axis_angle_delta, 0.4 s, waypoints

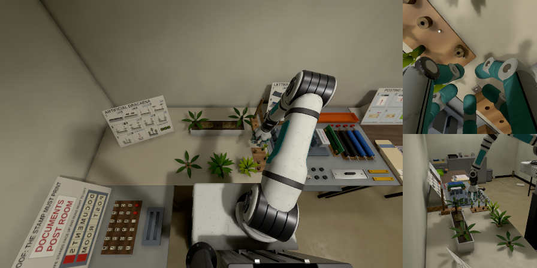R 535 -201 139, -1 0 -100, 100 -7 -1, 33, tips 0 -25 146, 23 -8 146, 14 20 146, -14 20 146, -23 -8 146. Base. Head 0 57. Camera 13 185 1049, 54 0 -84, 0 -100 0

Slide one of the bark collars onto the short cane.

position: -2.2 -1.3 -7.1; rotation: -0.03 -0.07 1.00 3.8; gripper: 3.3; thumb: 0.0 0.0 0.0; index: 0.0 0.0 0.0; middle: 0.0 0.0 0.0; ring: 0.0 0.0 0.0; little: 0.0 0.0 0.0
base: 0.0 0.0 0.0
